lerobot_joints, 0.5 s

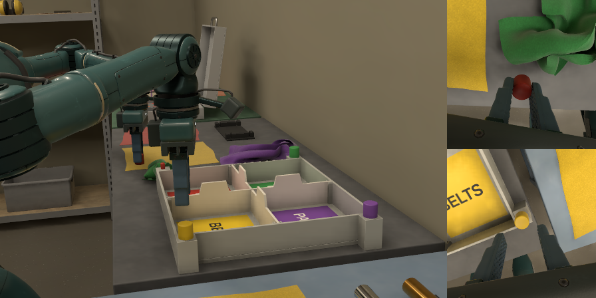R joints 99 64 -87 113 -82 99 -120, 406 -287 130, 0 0 -100, -18 -98 0, 42. L joints 99 64 -100 126 92 -86 52, 359 243 53, -1 0 -100, -18 -98 0, 22. Torso joints 307. Base. Camera 320 -1067 401, 19 95 -25, 98 -20 -4
{"right_j1.pos": 99.3, "right_j2.pos": 64.4, "right_j3.pos": -86.6, "right_j4.pos": 113.3, "right_j5.pos": -81.6, "right_j6.pos": 99.1, "right_j7.pos": -120.1, "right_grip.pos": 38, "left_j1.pos": 98.6, "left_j2.pos": 63.8, "left_j3.pos": -100.0, "left_j4.pos": 126.3, "left_j5.pos": 92.3, "left_j6.pos": -86.0, "left_j7.pos": 51.8, "left_grip.pos": 20, "t1.pos": 306.8, "forward.pos": 0.0, "left.pos": 0.0, "turn_left.pos": 0.0}

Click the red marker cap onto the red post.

{"right_j1.pos": 99.3, "right_j2.pos": 64.4, "right_j3.pos": -86.7, "right_j4.pos": 113.3, "right_j5.pos": -81.6, "right_j6.pos": 99.1, "right_j7.pos": -120.1, "right_grip.pos": 38, "left_j1.pos": 105.9, "left_j2.pos": 54.5, "left_j3.pos": -96.2, "left_j4.pos": 121.7, "left_j5.pos": 102.1, "left_j6.pos": -91.1, "left_j7.pos": 56.6, "left_grip.pos": 0, "t1.pos": 307.1, "forward.pos": 0.2, "left.pos": -0.1, "turn_left.pos": 0.0}
